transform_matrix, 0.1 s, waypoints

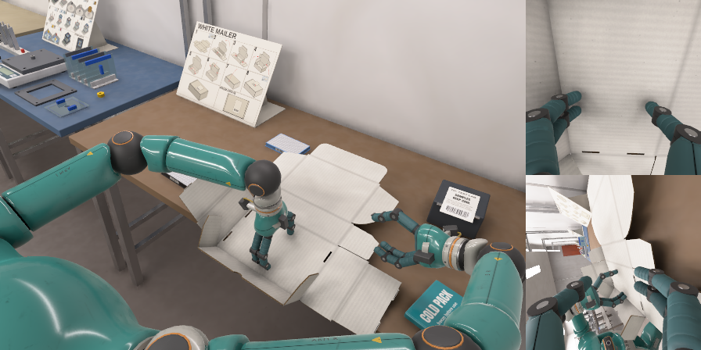R 575 -380 968, 29 88 -38, -12 -37 -92, 59, tips 0 -39 146, 12 37 146, -12 37 147. L 509 -165 877, 20 -7 -98, 96 -16 21, 90, tips 0 54 146, 12 -52 146, -12 -54 146. Base. Camera -74 -439 1577, 70 38 -60, 48 -88 1
right matrix: 0.951 -0.117 0.287 0.575 -0.309 -0.367 0.877 -0.380 0.003 -0.923 -0.385 0.968; gripper: 0.059; thumb: 0.000 -0.039 0.146; index: 0.012 0.037 0.146; middle: -0.012 0.037 0.147
left matrix: 0.172 0.965 0.200 0.509 0.985 -0.162 -0.067 -0.165 -0.033 0.209 -0.977 0.877; gripper: 0.090; thumb: 0.000 0.054 0.146; index: 0.012 -0.052 0.146; middle: -0.012 -0.054 0.146
base: 0.000 0.000 0.000

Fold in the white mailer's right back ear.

right matrix: 0.944 -0.126 0.305 0.608 -0.330 -0.356 0.874 -0.396 -0.002 -0.926 -0.378 0.921; gripper: 0.060; index: 0.012 0.036 0.146; middle: -0.012 0.037 0.146
left matrix: 0.154 0.928 0.339 0.506 0.988 -0.144 -0.056 -0.169 -0.003 0.344 -0.939 0.869; gripper: 0.087; thumb: 0.000 0.053 0.146; index: 0.012 -0.052 0.148
